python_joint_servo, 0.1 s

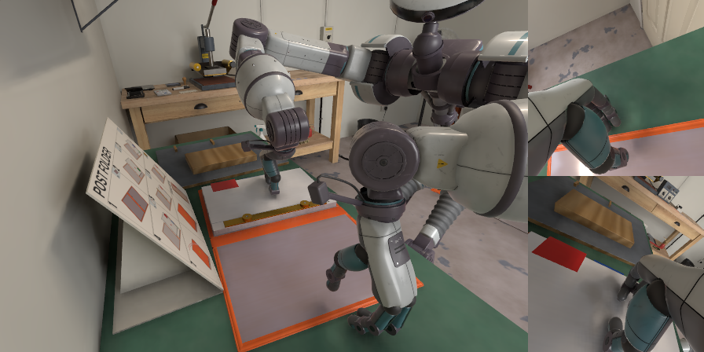R joints 144 28 -119 110 -75 103 9, 626 -136 18, 1 0 -100, -40 -91 0, 18, tips 24 31 133, 25 85 135, 9 54 92. L joints 126 55 -92 105 80 -95 144, 753 276 37, 10 -44 -89, 3 -90 44, 41, tips 22 -28 153, 30 -88 154, 6 -89 154. Torso joints 287. Base. Camera 1020 471 434, -46 -76 -46, -84 54 -5
right.servo_j([2.510, 0.485, -2.072, 1.916, -1.313, 1.789, 0.164])
right.gripper.move(0.018)
right.move_thumb(0.024, 0.031, 0.133)
right.move_index(0.025, 0.085, 0.135)
right.move_middle(0.009, 0.054, 0.092)
left.servo_j([2.205, 0.957, -1.603, 1.829, 1.397, -1.653, 2.516])
left.gripper.move(0.041)
left.move_thumb(0.022, -0.028, 0.153)
left.move_index(0.030, -0.088, 0.154)
left.move_middle(0.006, -0.089, 0.154)
torso.move(0.287)
base.move(0.000, 0.000, 0.000)

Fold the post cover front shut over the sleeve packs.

right.servo_j([2.503, 0.487, -2.073, 1.914, -1.316, 1.781, 0.160])
right.gripper.move(0.020)
right.move_index(0.024, 0.086, 0.137)
right.move_middle(0.009, 0.054, 0.093)
left.servo_j([2.214, 0.956, -1.623, 1.826, 1.399, -1.641, 2.515])
